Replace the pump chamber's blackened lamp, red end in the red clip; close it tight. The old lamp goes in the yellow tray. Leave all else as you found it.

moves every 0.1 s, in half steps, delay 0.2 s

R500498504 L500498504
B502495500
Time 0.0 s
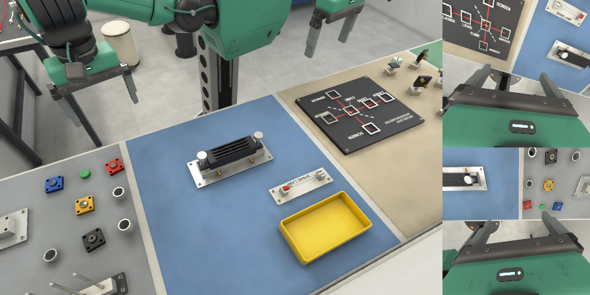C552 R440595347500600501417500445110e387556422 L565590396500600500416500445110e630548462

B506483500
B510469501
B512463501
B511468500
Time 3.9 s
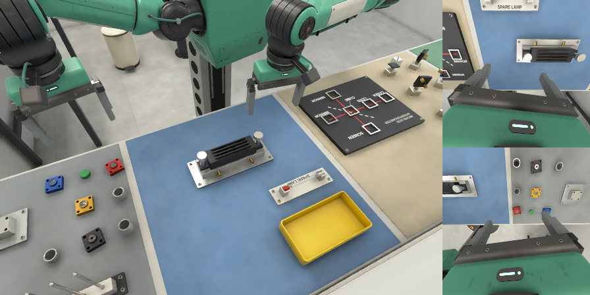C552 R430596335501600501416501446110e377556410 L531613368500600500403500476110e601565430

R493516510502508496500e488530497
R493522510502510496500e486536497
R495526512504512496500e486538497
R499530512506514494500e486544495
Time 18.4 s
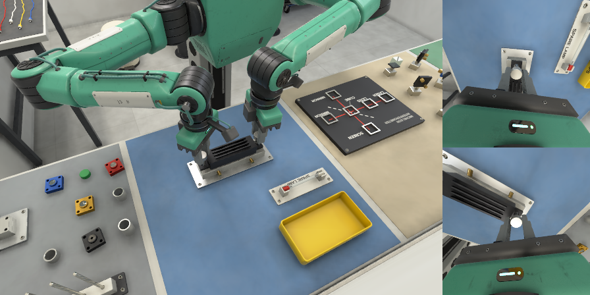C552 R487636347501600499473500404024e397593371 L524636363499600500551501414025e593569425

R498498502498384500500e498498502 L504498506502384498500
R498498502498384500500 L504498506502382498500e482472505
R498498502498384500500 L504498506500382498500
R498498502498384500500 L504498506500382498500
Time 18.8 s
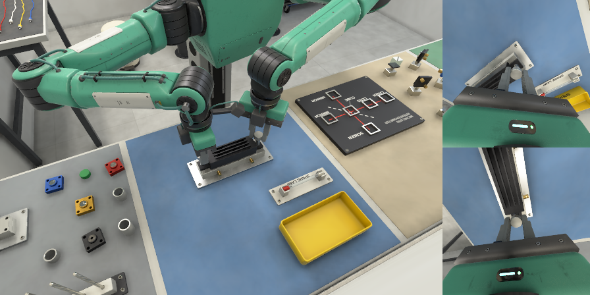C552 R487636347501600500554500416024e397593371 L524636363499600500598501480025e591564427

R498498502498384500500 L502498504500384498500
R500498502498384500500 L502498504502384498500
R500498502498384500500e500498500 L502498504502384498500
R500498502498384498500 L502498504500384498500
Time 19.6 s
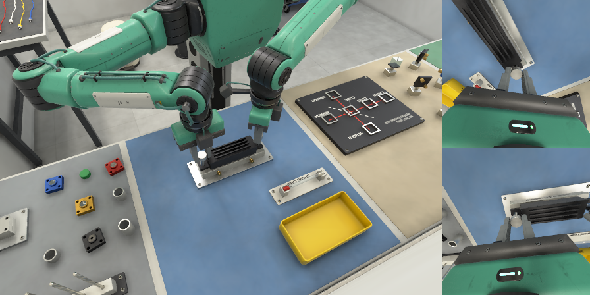C552 R486636347500600501579500561024e397594371 L524636363500600500511501599025e582551430

R500498502500496500500
hold
hold
R500498502500520500510 L502498504500520500510
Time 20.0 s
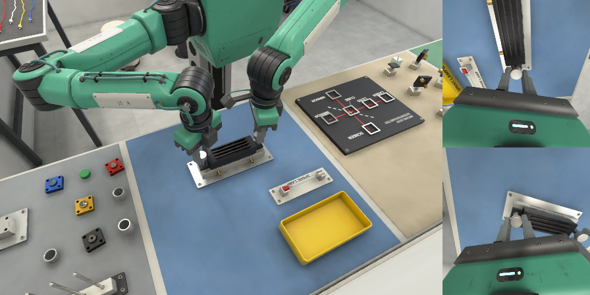C552 R486636347500600501564500577024e397594371 L524636363500600500489500599025e581550431

R500498502500544500507 L502498504500546500507
R500498504500576500500 L500498502500578500500
R500496504500602500500 L500498502500602500500
R500496502500614500500e500496502 L500498502500612500500
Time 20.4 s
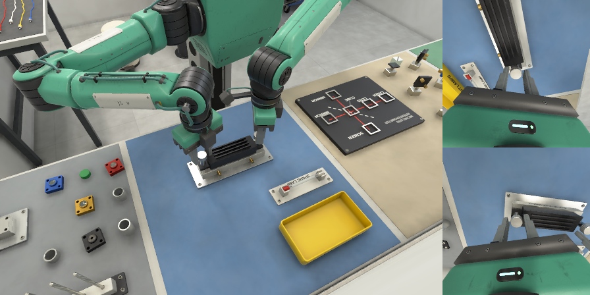C552 R486636347500600501584500555031e397594371 L524636363500600500519500598032e583552430

R502498502500614500500 L500498502500614500500
R502498504500616500500 L500498504500616500500
R500498504500618502500 L500498504500616500500
R500498502500616502500e500494500 L500498502500616502500
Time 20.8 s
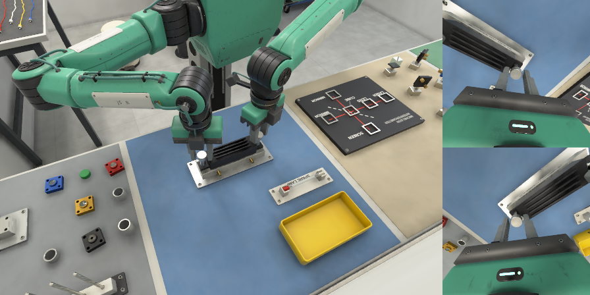C552 R486636347501600500594499465031e397594371 L524636363500600500590500543032e588559428

R502498502500614500500 L500498502500616502500
R500498502500616500500 L500500504500616500500
R500498504500616500500 L500498504500616500500e504524494
R500496502500616500500 L500498502500616500500
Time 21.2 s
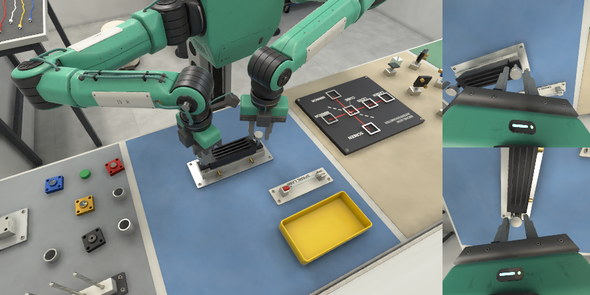C552 R486636347500600500538500407031e397594371 L524636363500600500593500463032e591566426

R500496502500616500500 L500498502500616502500
R502498502502618500500e504496498 L500498504500616500500
R502498504502616500500 L502498502500616500500
R500498504500616502500 L500498504500618500500
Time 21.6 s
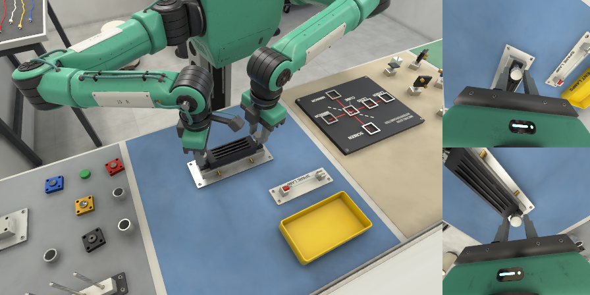C552 R486636347500600500466500406031e397594371 L524636363500600500545500410032e593570425

R498498504500616502500 L500498504500616502500
R500498502500618500500e502496500 L500498504500616500500
R500498502500616500500 L500498502500616500500
R500498502500616500500 L498498502500616500500
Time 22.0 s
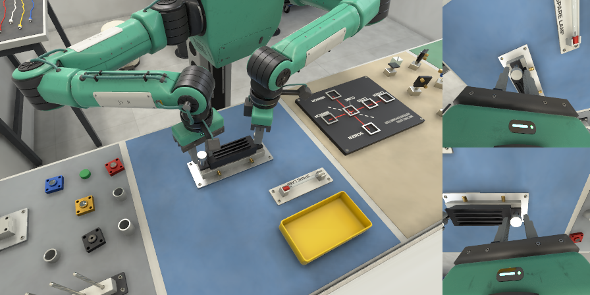C552 R486636347500600500407500462031e397593371 L524636363500600500463500407032e594574425

R502498504500616500500 L500498502502616500500
R502498504500616500500 L502498502500616500500
R500498504500616500500e502496500 L500498504500616500500
R500498502500616500500 L500498504500616500500
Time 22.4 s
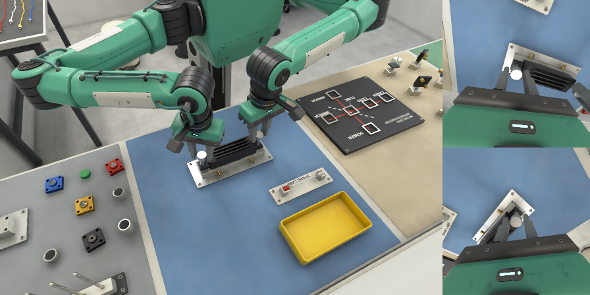C552 R487636347500600500410500543031e397593371 L524636363500600500406500465032e594578424

R500496502500608500500 L500498504500608500500
R500498502500570500500 L500498502500570500500
L500498502
R500498504500504500500 L500498504500504500500
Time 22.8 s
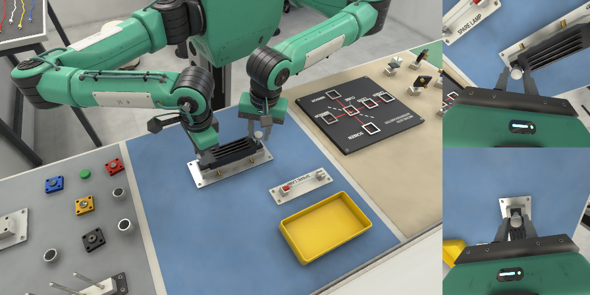C552 R486636347500600500462499592031e397593371 L524635363500600500407500536032e595580424

hold
hold
R502498502500480500489 L500498502500480500489
R502498502500456500500 L500498502500456500500
